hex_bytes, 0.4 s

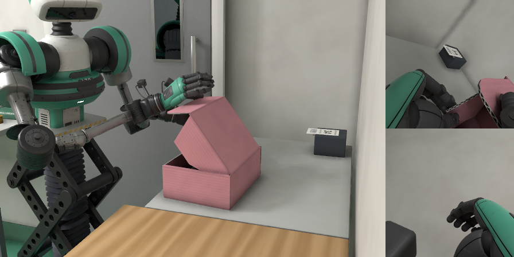R 33 238 1327, 93 10 36, 31 -76 -57, 69, tips 19 4 124, 21 88 125, 4 88 126, -12 88 122, -27 87 110. L 74 369 1371, 76 29 -58, -58 -8 -81, 0, tips 14 -40 124, 20 -53 125, 4 -53 125, -13 -48 122, -28 -50 109. Base. Camera 531, 0 27 96, 100 1 0

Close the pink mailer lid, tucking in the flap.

70A7E7847BFB47D86D43C7C980E7FC800800800800800800800800800800800800800800800800800800FFF800800800800800800800800800800800800800800800801804801
